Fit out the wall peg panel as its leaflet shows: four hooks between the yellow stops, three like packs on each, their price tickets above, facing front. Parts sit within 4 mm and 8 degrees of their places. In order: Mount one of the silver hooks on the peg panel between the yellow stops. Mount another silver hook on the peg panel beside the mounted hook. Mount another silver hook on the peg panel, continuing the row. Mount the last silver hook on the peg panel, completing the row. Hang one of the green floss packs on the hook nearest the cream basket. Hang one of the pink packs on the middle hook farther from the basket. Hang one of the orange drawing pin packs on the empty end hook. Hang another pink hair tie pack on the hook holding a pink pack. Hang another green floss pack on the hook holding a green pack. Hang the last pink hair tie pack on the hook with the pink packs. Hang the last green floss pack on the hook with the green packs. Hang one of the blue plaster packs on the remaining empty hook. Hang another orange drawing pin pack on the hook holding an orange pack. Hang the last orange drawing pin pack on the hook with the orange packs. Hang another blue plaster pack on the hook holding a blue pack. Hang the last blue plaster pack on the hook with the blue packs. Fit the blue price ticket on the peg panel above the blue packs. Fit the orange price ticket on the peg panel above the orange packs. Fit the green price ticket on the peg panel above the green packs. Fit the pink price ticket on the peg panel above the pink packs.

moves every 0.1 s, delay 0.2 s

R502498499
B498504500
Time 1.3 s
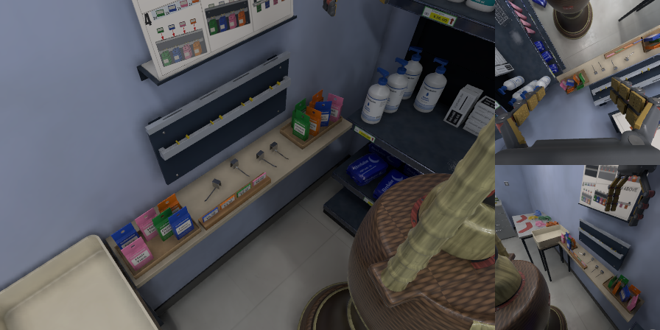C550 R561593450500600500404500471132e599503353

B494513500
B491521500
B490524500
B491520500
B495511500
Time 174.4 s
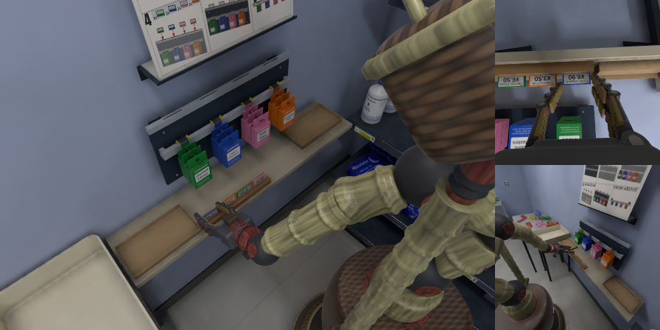C550 R463720388442547567424501434062e570608333

hold
R501498500500500500492
hold
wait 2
R501490499
R502480499
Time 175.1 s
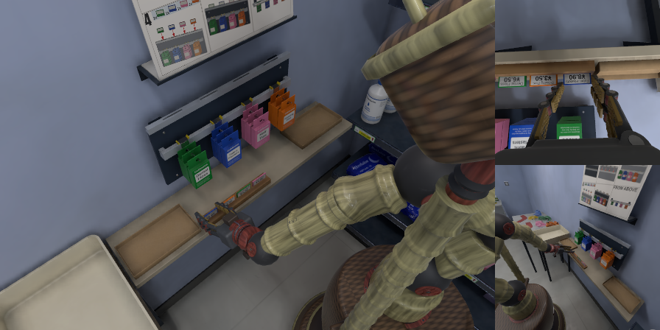C550 R463720388443547567424501435059e570608333

R503472500
R504468501
R506463503501500501500
R509460505
R514456508501501501500
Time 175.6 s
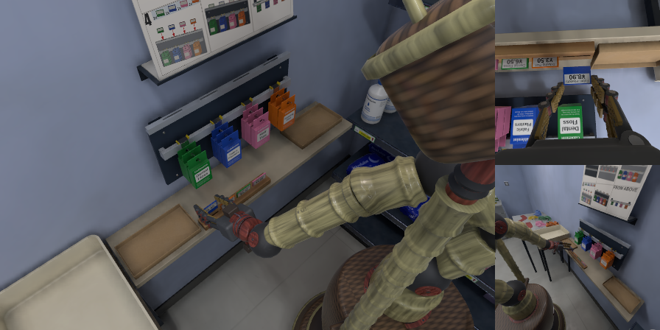C550 R464708388442547567425501434059e577603332

R518453511501501501500
R520452512502500502500
R519452513
R516452516502501502500
R512452519
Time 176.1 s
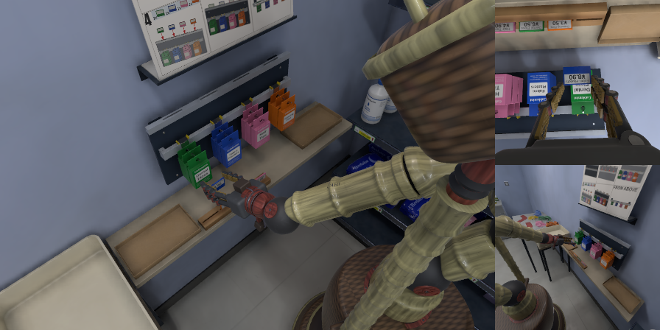C550 R472684393441544567425500434059e596595330

R508453523502501501500
R504453526502501502500
R500456529
R497457532501500502500
R494459533502500502500
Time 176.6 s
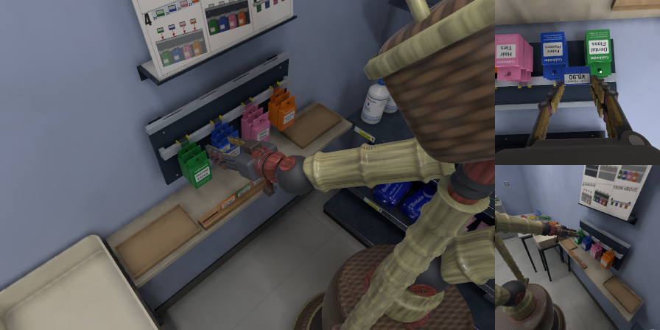C550 R477660405440541569425500434059e610591326

R493459533
R494459533502501502500
R493460533
R491468530502500502500
R489477527
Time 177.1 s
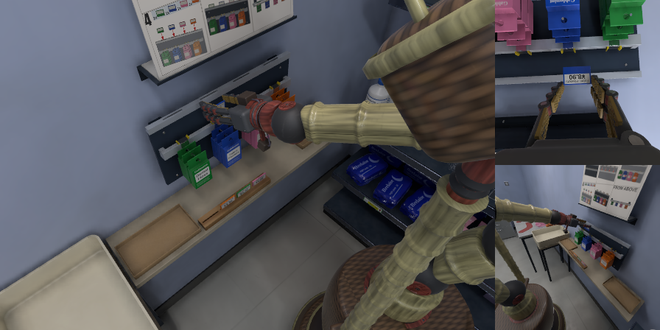C550 R475639424439538570424500434059e606585325

R489489521
R490495514e483497509
R496499507e489499506
Re496500503
hold
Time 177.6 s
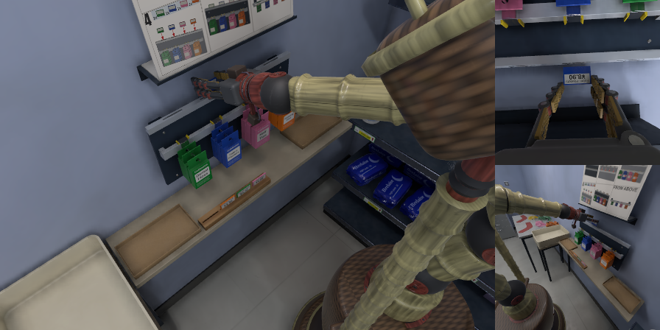C550 R469632436439537570425500434059e597582330

hold
R500503499501501500500
R500506498
R502505497501501501500
R504502497500501500500
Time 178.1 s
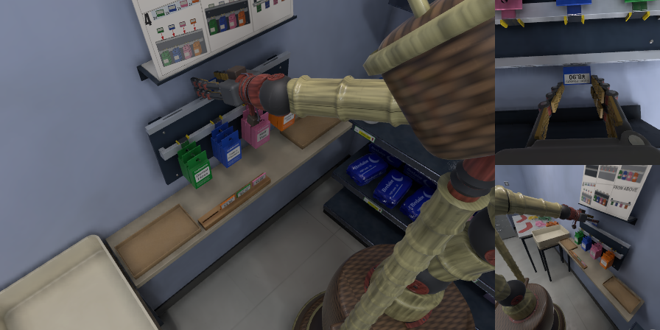C550 R469633436440536571424500435059e596583330

R503501499499500498500
R500501502496500496500
R499501503495501495500
R499500502495500495500
R500501501497500497500
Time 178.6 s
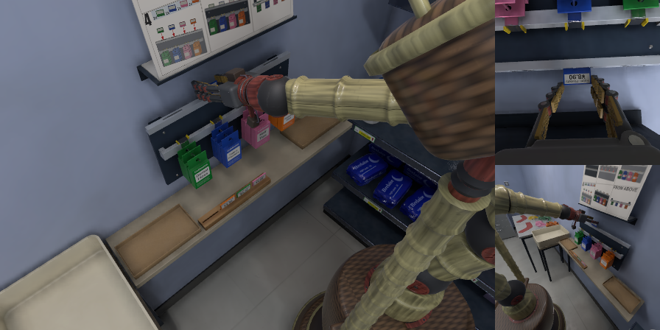C550 R469635436441540570423501436059e595582331

R500503501498500498500
hold
hold
hold
R501499499500500501511
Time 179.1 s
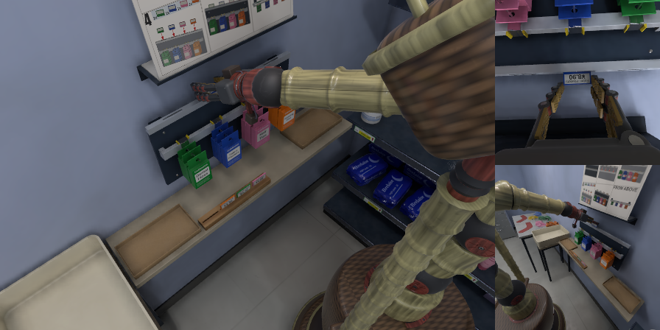C550 R468637437443547568424501436059e593580332

hold
hold
hold
hold
R502498500
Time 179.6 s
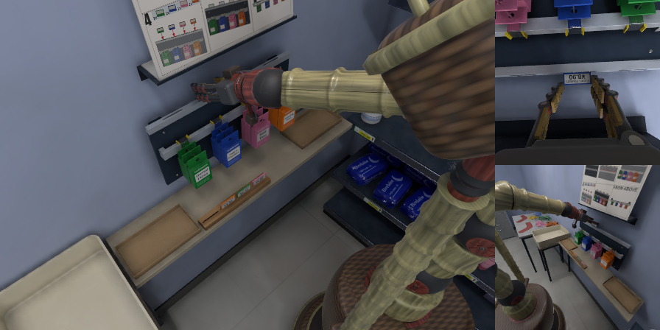C550 R468637437443546568423501436059e593580332

hold
hold
hold
R507494493
R514492486500499500494
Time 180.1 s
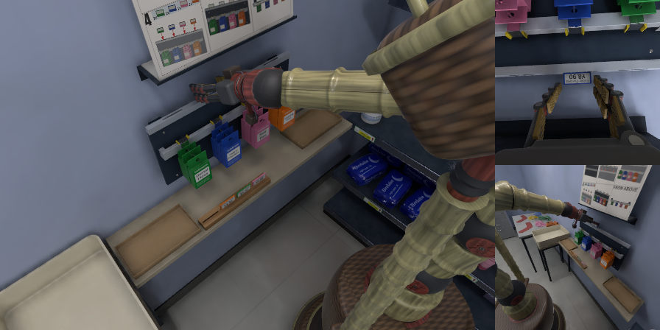C550 R468637437443546568424500436070e593580332

R519499478500496500500
R520511473500493500500
R518521473500491500500
R516528474500490500500
R516532473499489499500
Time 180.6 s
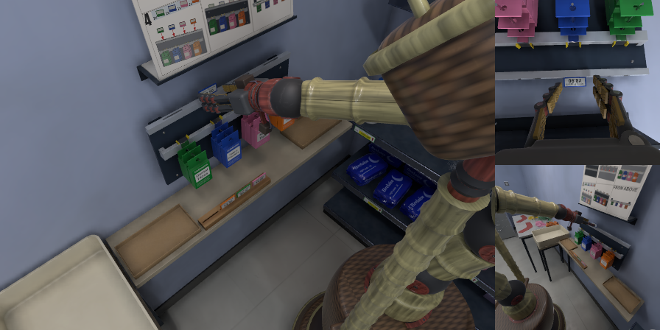C550 R475639426438546564428501430066e602580327

R517533471499489499500
R517533471500488500500
R518535469500488500500
R517538469499489500500
R515540471499491499500
